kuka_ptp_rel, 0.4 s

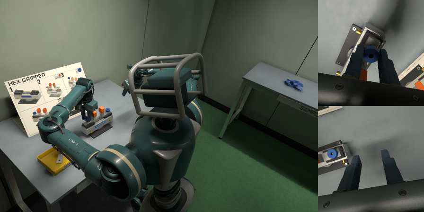R joints 104 67 -89 123 -100 87 63, 451 -283 198, 42 -6 -91, -14 -99 0, 35. L joints 90 5 -86 71 -91 93 170, 501 -32 120, 0 -2 -100, 97 24 0, 25. Torso joints 388. Base. Camera -244 567 916, 39 -71 -58, -80 -57 16

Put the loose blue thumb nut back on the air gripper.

L: PTP_REL {A1 -0.89, A2 -0.09, A3 -0.52, A4 -0.11, A5 -0.64, A6 -0.86, A7 -0.07}
L: GRIP(15.7)
